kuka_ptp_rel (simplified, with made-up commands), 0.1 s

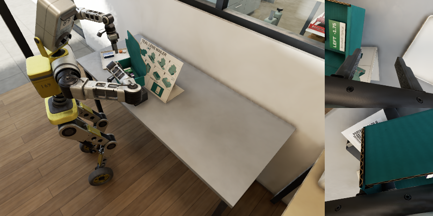R joints 87 36 -99 132 54 -88 98, 383 -95 907, 46 0 -89, 0 100 0, 9. L joints 114 62 -106 116 109 -81 51, 387 221 1000, 0 -20 -98, 2 98 -20, 64. Torso joints 389. Base. Camera 113 -1061 1791, 30 60 -74, 89 -45 0

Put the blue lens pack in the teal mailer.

R: GRIP(0.0)
L: PTP_REL {A1 -1.09, A2 2.88, A3 -0.57, A4 -0.63, A5 -1.97, A6 -0.61, A7 -3.58}
